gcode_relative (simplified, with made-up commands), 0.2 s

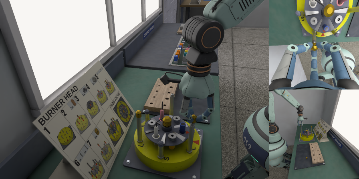R 342 59 1054, -1 0 -100, -84 -54 1, 12, tips 0 -13 145, 12 8 145, -12 8 145. Base. Camera 542 529 1448, -5 -86 -51, -99 9 -5

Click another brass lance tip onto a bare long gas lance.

G91 G1 X0.8 Y-0.3 Z-6.2 A0.0 B0.0 C0.0 S25.7
